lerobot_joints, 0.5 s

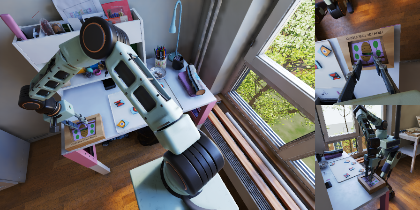R joints -14 61 49 89 -62 62 -100, 451 363 79, 12 -12 -99, -8 99 -13, 41. Torso joints 284. Base. Head -22 55. Camera -13 109 729, 53 -21 -82, -37 -93 0
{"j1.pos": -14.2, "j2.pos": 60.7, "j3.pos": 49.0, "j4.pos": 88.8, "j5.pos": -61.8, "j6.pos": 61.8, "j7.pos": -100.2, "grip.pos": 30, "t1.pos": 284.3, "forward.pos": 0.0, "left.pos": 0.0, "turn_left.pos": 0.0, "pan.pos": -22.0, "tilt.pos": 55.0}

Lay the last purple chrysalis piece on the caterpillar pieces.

{"j1.pos": -14.4, "j2.pos": 60.8, "j3.pos": 48.9, "j4.pos": 88.9, "j5.pos": -62.2, "j6.pos": 61.3, "j7.pos": -100.4, "grip.pos": 28, "t1.pos": 284.3, "forward.pos": 0.0, "left.pos": -0.1, "turn_left.pos": 0.0, "pan.pos": -22.0, "tilt.pos": 55.0}
